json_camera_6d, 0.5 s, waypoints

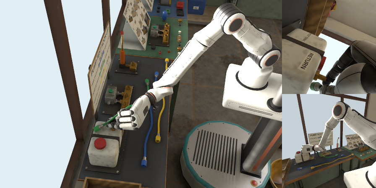R -135 129 1191, -98 19 10, 6 68 -73, 0, tips 22 55 177, 24 76 179, 9 62 95, -14 58 85, -30 58 76. Camera 1115, 4 -69 -72
{"arm": {"position": [-0.135, 0.129, 1.191], "rotation": [0.207, 0.709, 0.675, 0.062, 0.679, -0.732], "gripper": 0.000, "thumb": [0.022, 0.055, 0.177], "index": [0.024, 0.076, 0.179], "middle": [0.009, 0.062, 0.095], "ring": [-0.014, 0.058, 0.085], "little": [-0.030, 0.058, 0.076]}}

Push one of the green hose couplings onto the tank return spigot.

{"arm": {"position": [-0.132, 0.115, 1.177], "rotation": [0.207, 0.708, 0.675, 0.062, 0.679, -0.731], "gripper": 0.000, "thumb": [0.022, 0.067, 0.174], "index": [0.025, 0.064, 0.175], "middle": [0.009, 0.064, 0.089], "ring": [-0.014, 0.060, 0.080], "little": [-0.030, 0.059, 0.072]}}
